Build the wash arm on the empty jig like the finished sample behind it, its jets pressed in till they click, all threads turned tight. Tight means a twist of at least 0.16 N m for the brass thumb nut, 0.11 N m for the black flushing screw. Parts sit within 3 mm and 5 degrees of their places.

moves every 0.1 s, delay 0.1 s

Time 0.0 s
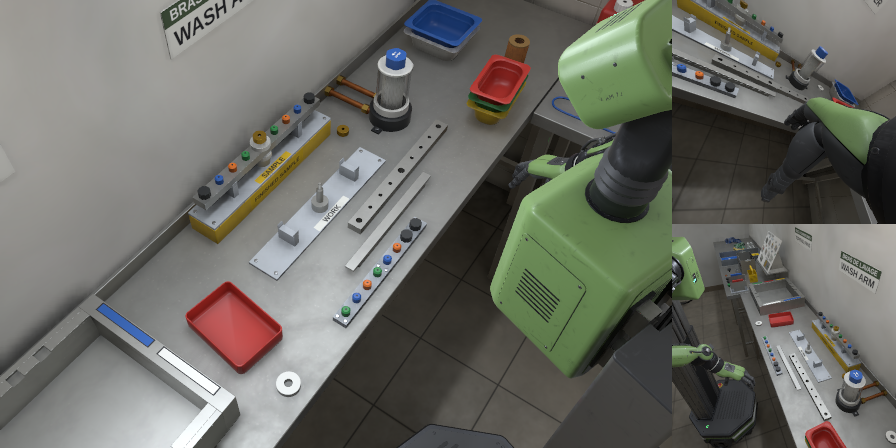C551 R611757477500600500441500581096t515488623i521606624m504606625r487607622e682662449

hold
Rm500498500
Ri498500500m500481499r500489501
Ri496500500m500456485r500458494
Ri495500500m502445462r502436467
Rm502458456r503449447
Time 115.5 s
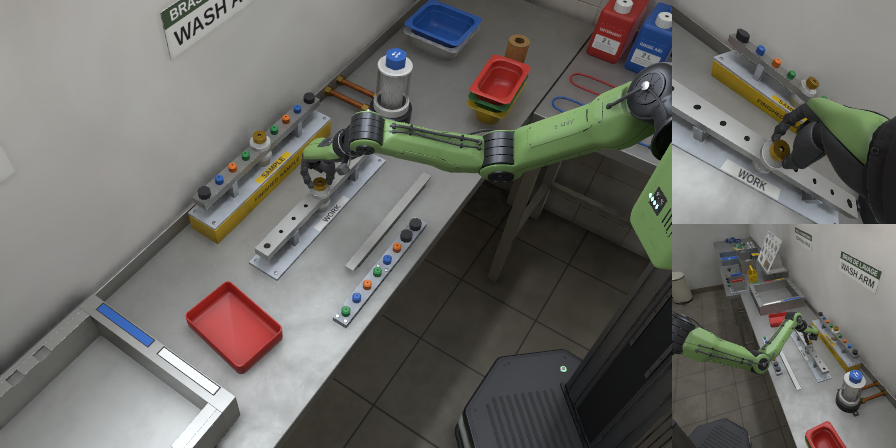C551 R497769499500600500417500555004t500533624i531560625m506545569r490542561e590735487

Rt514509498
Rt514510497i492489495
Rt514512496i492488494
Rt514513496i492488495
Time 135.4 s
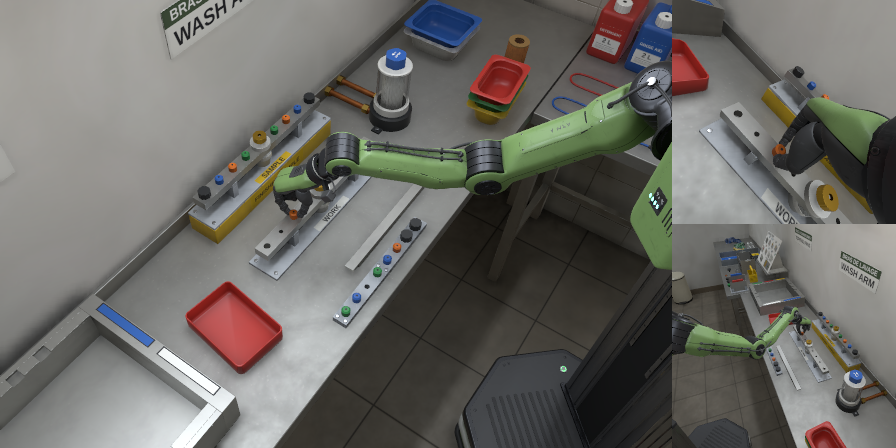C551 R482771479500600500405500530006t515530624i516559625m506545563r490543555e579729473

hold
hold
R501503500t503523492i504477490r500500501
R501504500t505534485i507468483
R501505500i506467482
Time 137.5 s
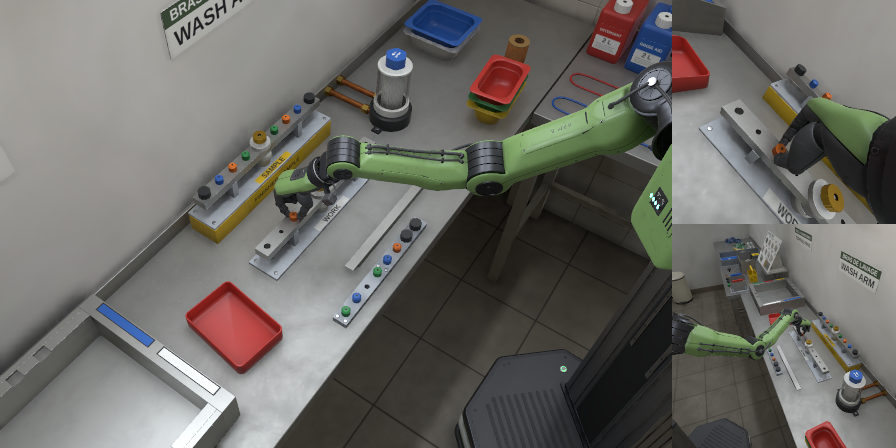C551 R482773479499600500404499529005t515532624i516558625m506545563r490543555e580730473

hold
hold
hold
R500499500t502518494i503482493
Rt499500500i500499500
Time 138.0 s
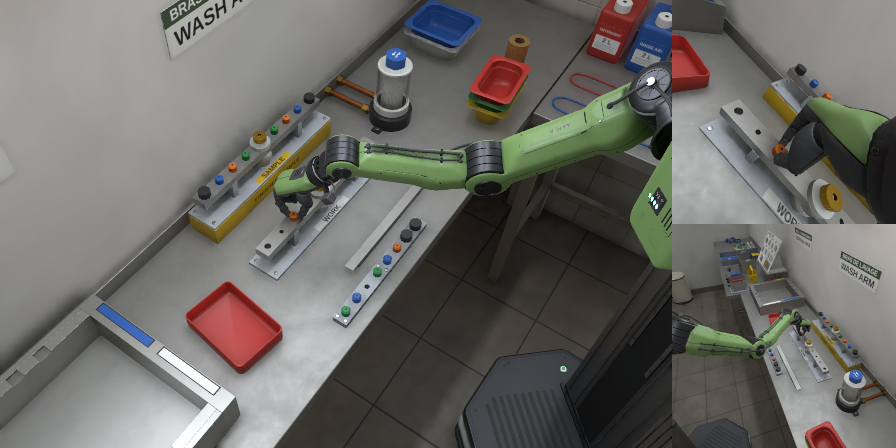C551 R482773479500600500404500529005t515531624i516558625m506545563r490543555e579730473

Rt500498500i500501500
R500497499t500498500i500502500
R501490499500501500500t501497499i500503499
R503482497t500494500i499509500m500500502r500499503
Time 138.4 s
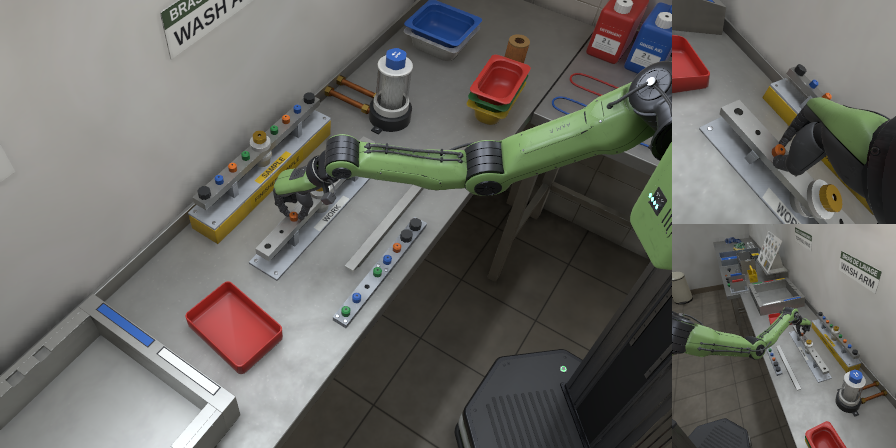C551 R482773479500600500404500529009t514528624i516560626m506545563r490543555e579730473

R512483486500498500500t500495500i499509500m500501504r500499505
R521489472500494500500t500498501i499506500m500500505r500499506
R529498462500491500500m500498508r500499506
R533504457500488499500m500497505r500499505
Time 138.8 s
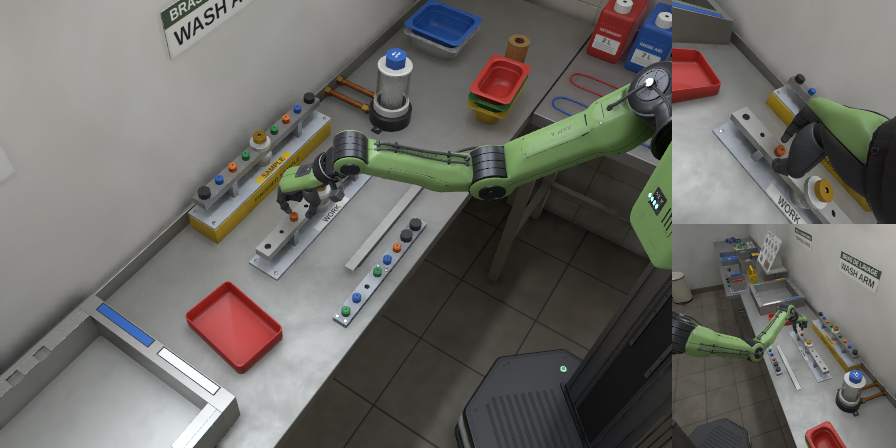C551 R487766473499600500403499526019t514524624i515569625m506545567r490542560e583734472

R534509456500487499500m500499504r500499504
R533510456500486500500m500500502
R532512457500485500500
R531513458500485499500m500501502
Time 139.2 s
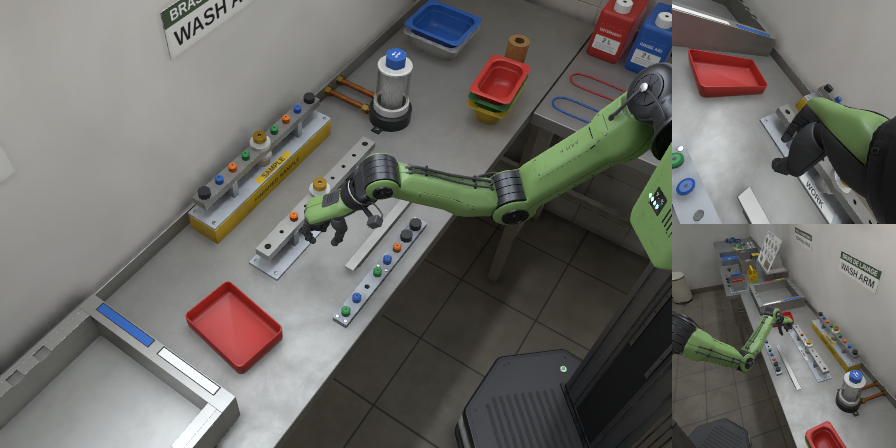C551 R501769455499600500400499507017t515524625i515570625m506543572r490540565e595744465

R528515462500486499500
R524515468500488500500
R519516475500491500500
R514518481499493499500
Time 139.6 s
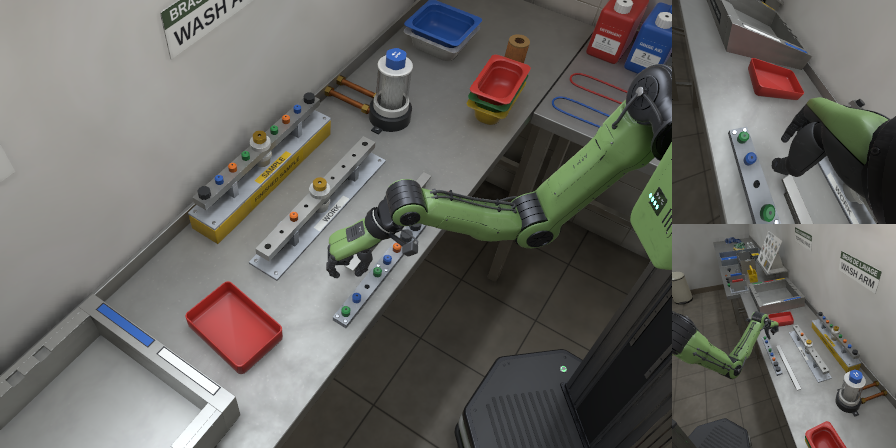C551 R513775439499600501401500487017t515524625i515570625m506544574r490540566e605750456

R507517489
R502516495500499500500
R500513499
R500510500
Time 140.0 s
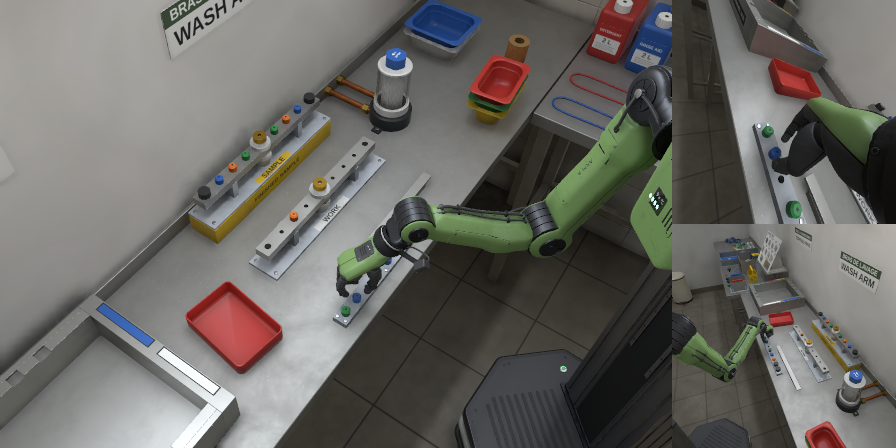C551 R517782434500600500402500480017t515524625i515570625m506544574r490540566e610752453

R500506500
hold
hold
hold
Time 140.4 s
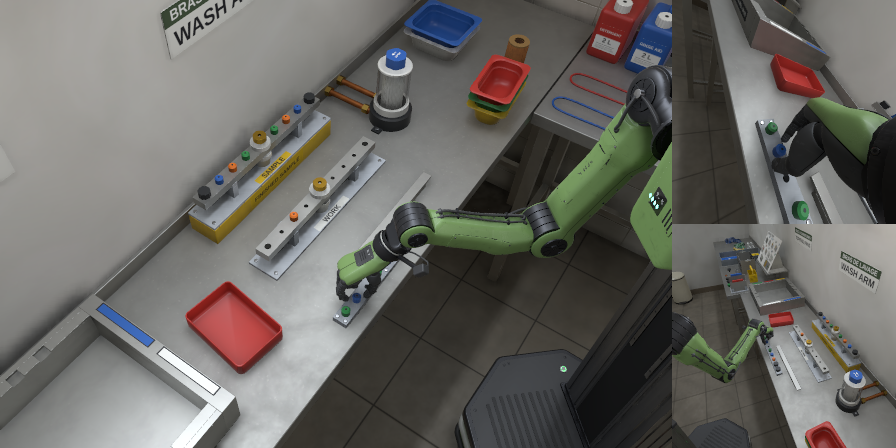C551 R517785434500600500402500480017t515524625i515570625m506544574r490540566e611752453

Rt500506500i500495500
R501499499
Ri500495500
Rt500505500i500495500
Rt500504500i500495500
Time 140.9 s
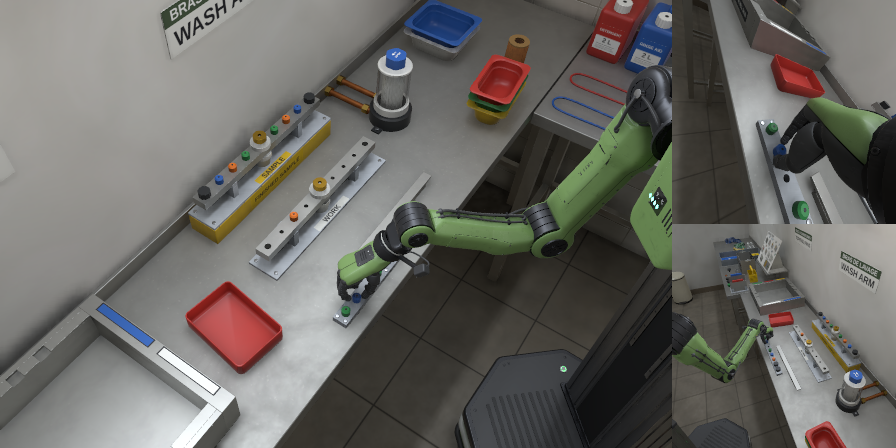C551 R517785434500600500402500480009t515530625i515565625m506544574r490540566e611752453

Rt500505500i500495500
Rt501503499i501496499
Rt501509497i501491497m500500498r500500498
Rt501514495i502486495m500500497r500500497
R500499500
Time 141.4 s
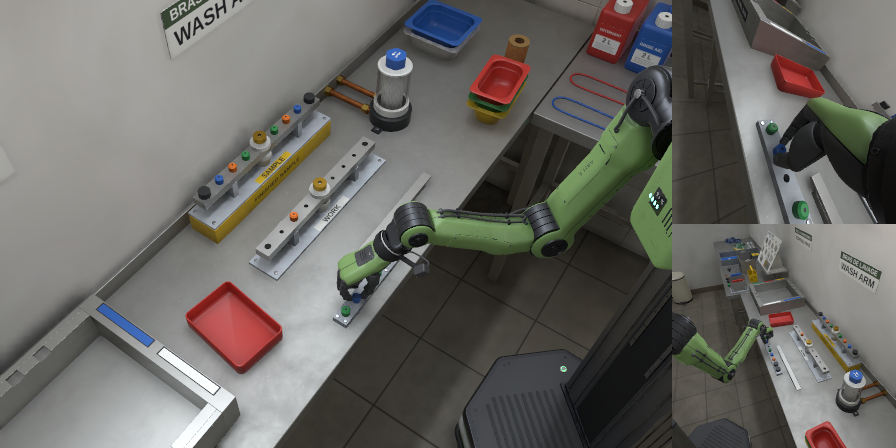C551 R517785434500600500402500480006t515532625i515562626m506544574r490540565e611752453

R500491500500500500500t501515495i502486495m500500497r500500497
R498482502m500500497r500500497
R490476509500503500500m500500497
R480474517500507500500m500500497r500501497
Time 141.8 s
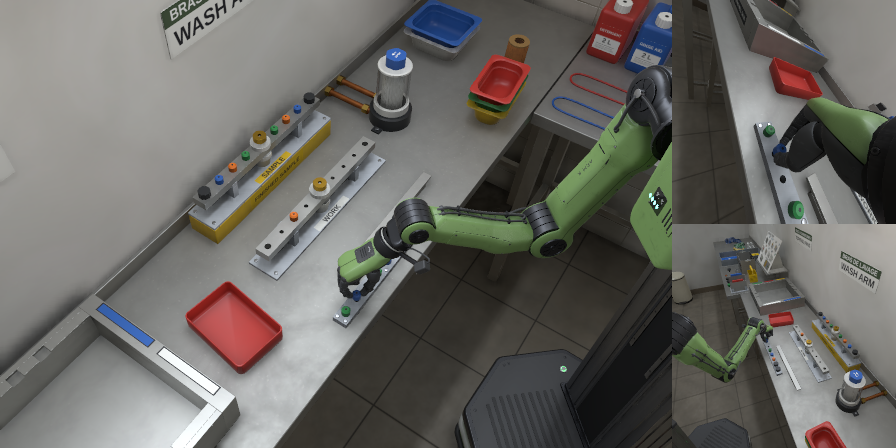C551 R517781434500600500402500480005t515533624i515561625m507544570r490540561e610752453

R470476525500510500500
R464480530500512500500m500500497r500501497
R461482533500513500500
R461484534500512500500m500500497r500501498
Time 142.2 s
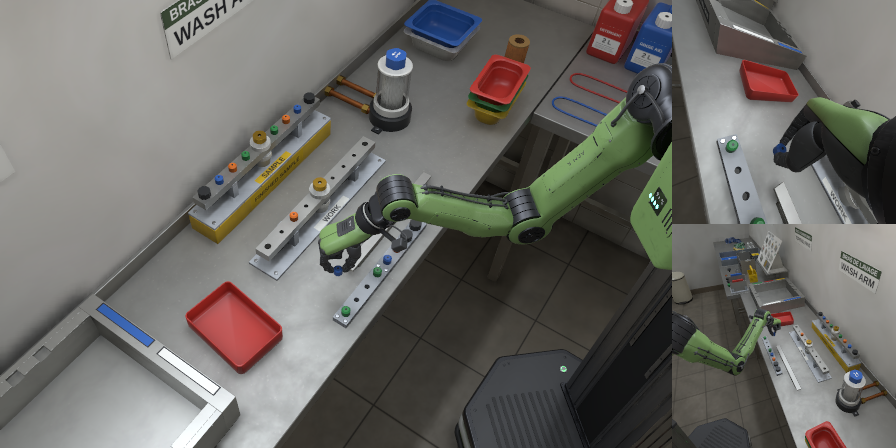C551 R505771444500600500400500494005t515533624i515562625m507544567r490541558e598746458

R462486534500511500500
R464489532500510500500m500501497r500501499
R467491529500508500500
R471494526500506501500
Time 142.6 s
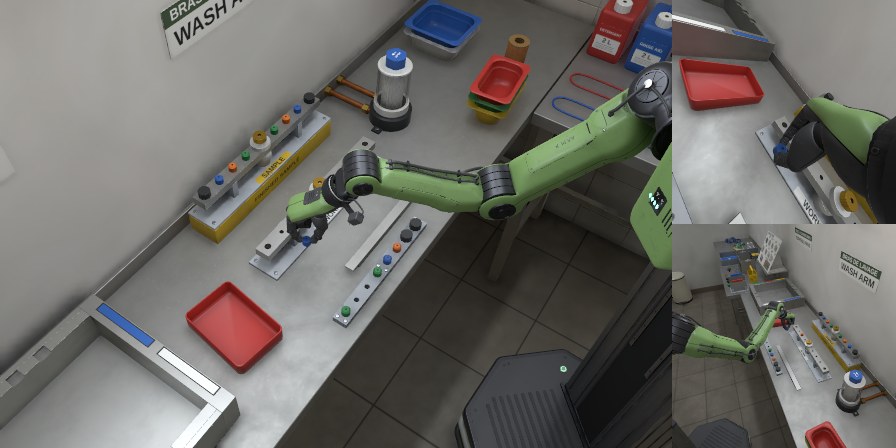C551 R489765458501600500401501511005t515533624i515562625m507545564r490542556e583735464

R476499522500505501500
R481503518500504501500
R488507511
R495510506
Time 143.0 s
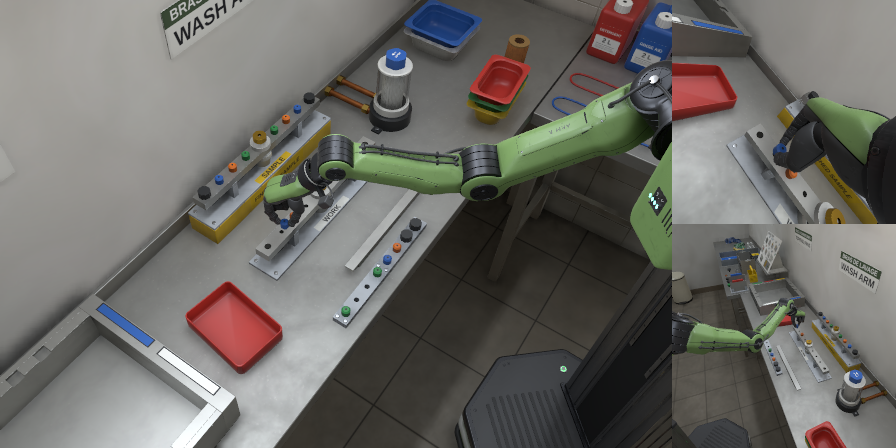C551 R478764467500600500402500519005t515533624i515562625m507545562r490543556e575725467

R499507503
hold
hold
hold
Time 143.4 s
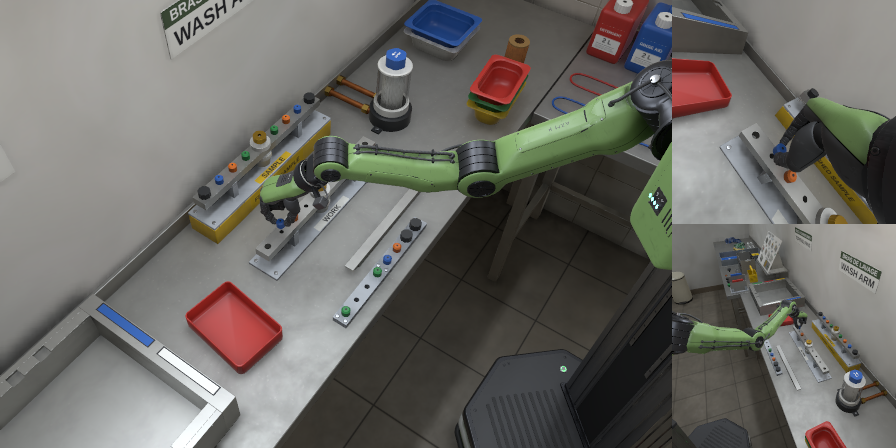C551 R476767469500600500402500519005t515533624i515562625m507545562r490543556e574724468

R500502500
R500504500
R500505500
R500505500
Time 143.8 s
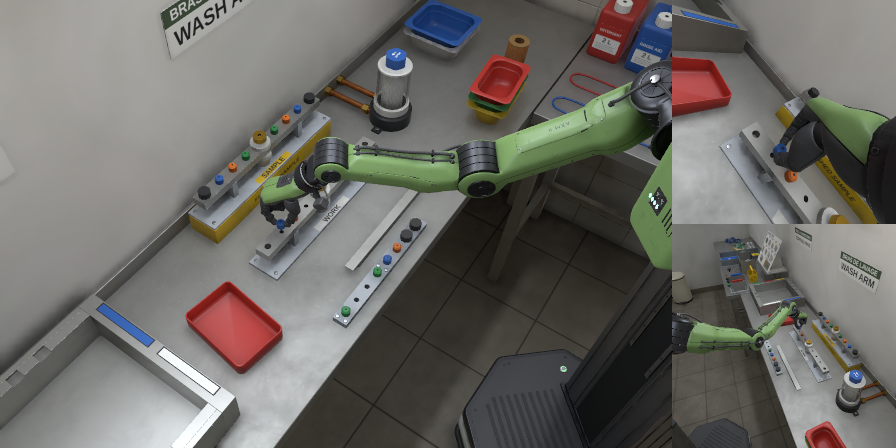C551 R476768469500600500402500519005t515533624i515562625m507545562r490543556e574724468

R500505500
R500505500
R500505500
R500504499
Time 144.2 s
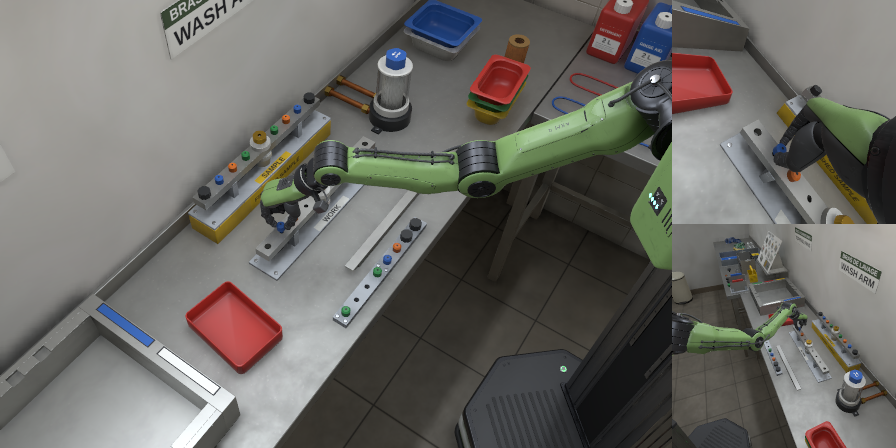C551 R476770469500600500402500519005t515533624i515562625m507545562r490543556e574724468

R500504499
R501504500
R501504500
hold
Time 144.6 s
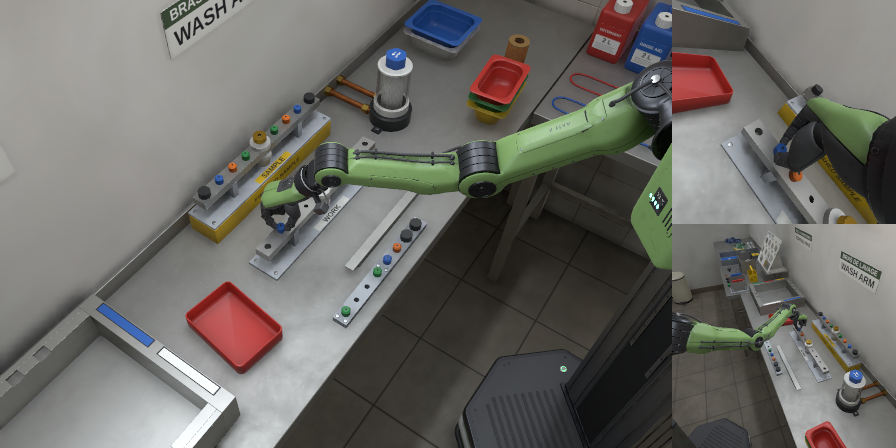C551 R476771469499600500402499519005t515533624i515562625m507545562r490543556e574725468

hold
R500504500t502522492i504477491m500499501
R500505500t504533485i507467483
Ri507466483m500500501
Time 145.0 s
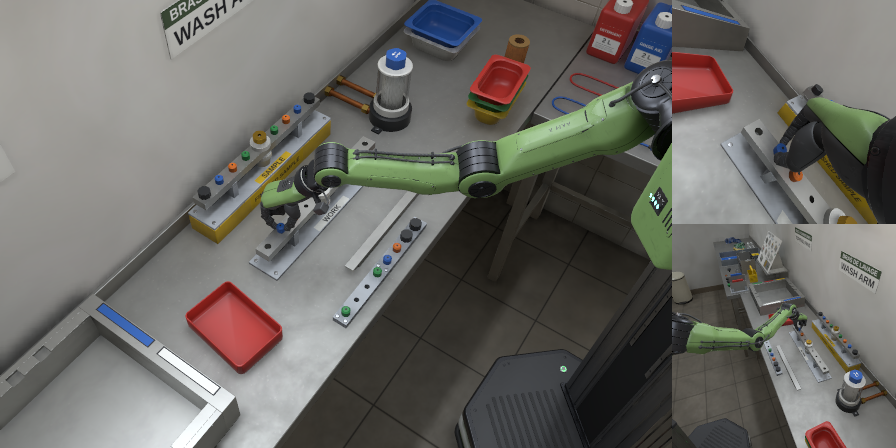C551 R476771469499600500402499519004t515534624i515561625m507545563r490543556e574724468

R501507500t504533484
R501509501m500501500
R502511501
R502513501
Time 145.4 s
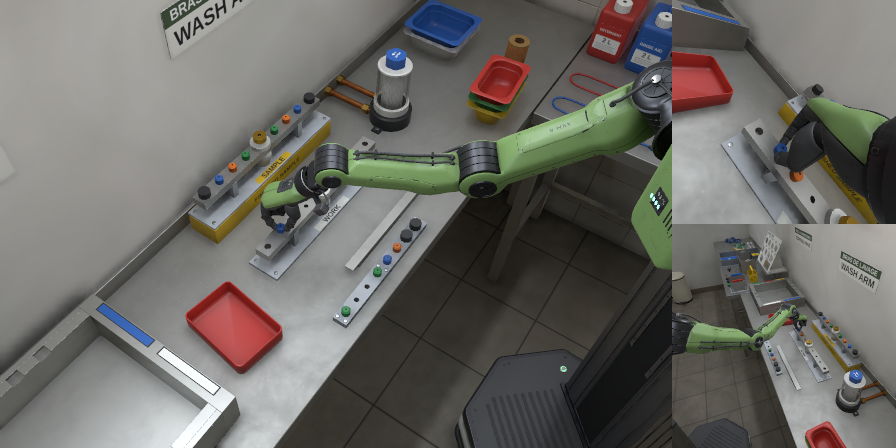C551 R476772469499600500402499519004t515534624i515561625m507545563r490543556e574724467

R502515501500499498500
R502517501
R502519501
R502521502500500498500
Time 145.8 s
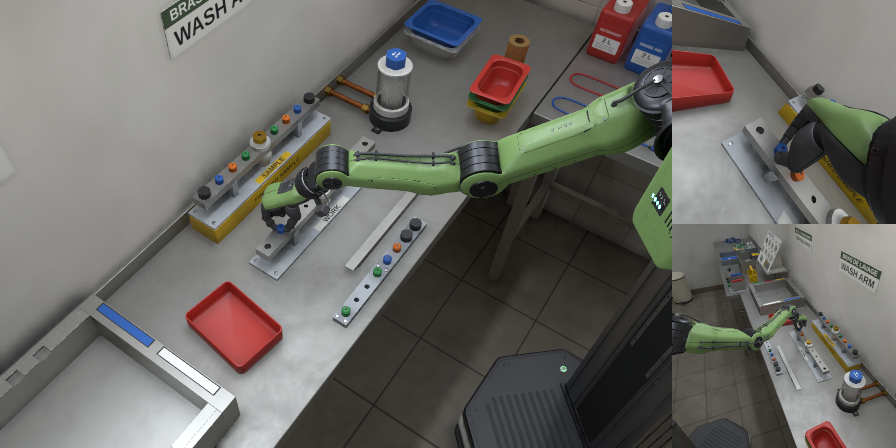C551 R476772469498600500402498519004t515534623i515561625m507545563r490543556e574724467

R502523502
hold
R503518501
R502513501
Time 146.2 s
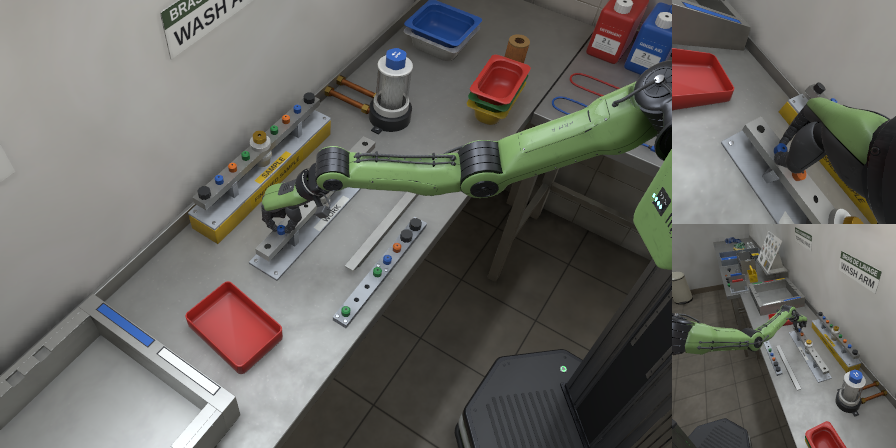C551 R476774469497600500402498519004t515534623i516560625m507545563r490543556e574724467

R501508501
R501503501
R500499500
R500498500
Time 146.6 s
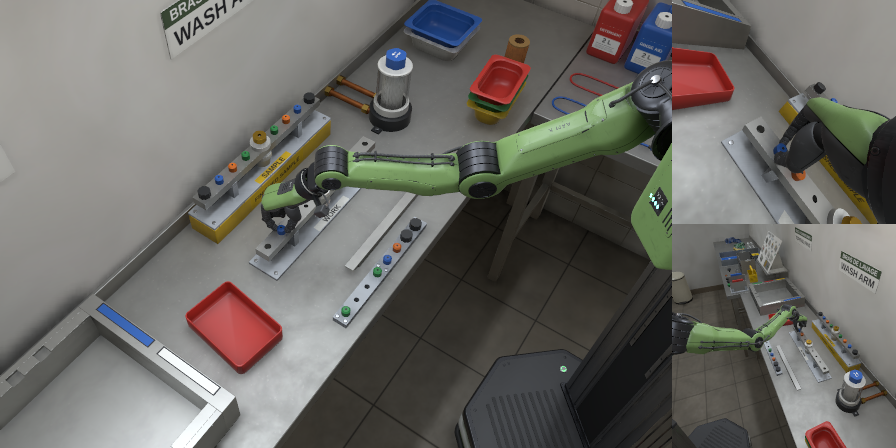C551 R476773469499600500402499519004t515534624i516560625m507545563r490543556e574725467

hold
hold
hold
R500500500t502518494i503483494
Rt501500500i500499500
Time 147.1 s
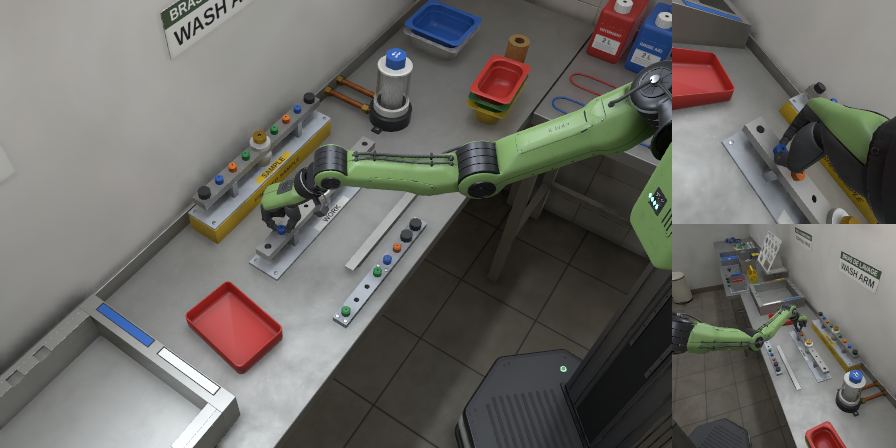C551 R476773469500600500402500519004t515533624i516560625m507545563r490543556e574725467

Rt500498500i500501500
R500498500t500498500i500503500
R501490500t500497500i500503500
R502482497t500493500i500507500m500500502r500499502
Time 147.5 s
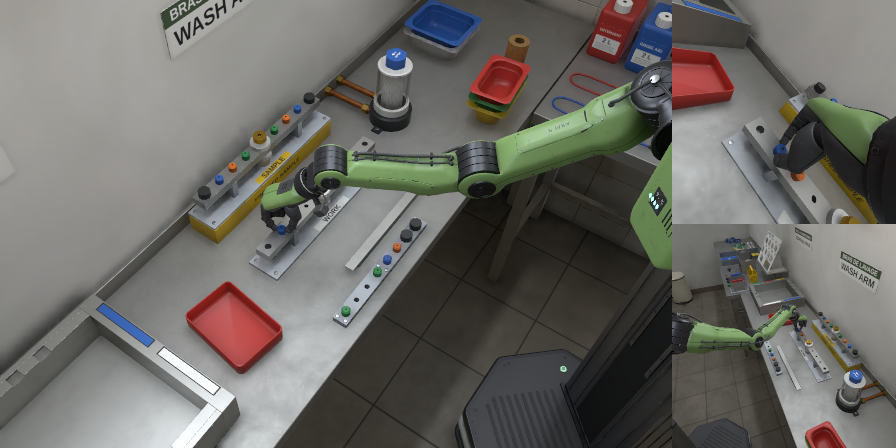C551 R476773469500600500402500519009t515530624i515563625m507545563r490543556e574724467

R512483486500498500500t500494500i499505500m500497504r500499505
R522489473500494500500m500500506r500499505
R529497464500491500500i500501500m499500506r500499506
R533503458500489499500m499500506r500499505
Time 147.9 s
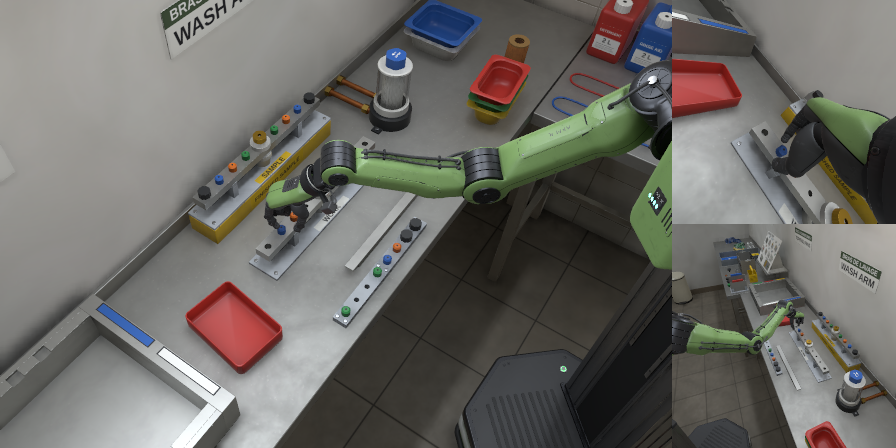C551 R481766463500600500401500515016t515525624i515569625m507544567r490542560e578729466

R535509457500487499500r500499504
R534511457500487500500m500499503
R533512458500486500500m500500502r500500501
R531513460500486499500r500500501
